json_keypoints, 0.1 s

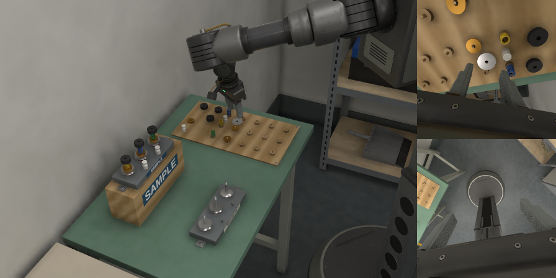R 307 -82 478, 0 0 -100, 0 -100 0, 110. L 421 430 57, 2 -17 -98, 98 19 -1, 46. Base. Camera -889 1000 1125, 72 -26 -64, -37 -93 -5
{"right": {"points": [306.6, -81.7, 597.9, 306.5, -16.7, 477.9, 306.6, -146.7, 477.9]}, "left": {"points": [418.7, 451.0, 175.0, 453.7, 436.6, 56.5, 389.2, 424.2, 57.1]}, "base": [0.0, 0.0, 0.000]}

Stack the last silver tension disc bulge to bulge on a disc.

{"right": {"points": [305.4, -81.3, 598.2, 305.4, -16.3, 478.1, 305.5, -146.3, 478.2]}, "left": {"points": [416.5, 451.3, 173.4, 452.1, 437.1, 55.0, 387.7, 424.7, 55.3]}, "base": [0.0, 0.1, 0.000]}
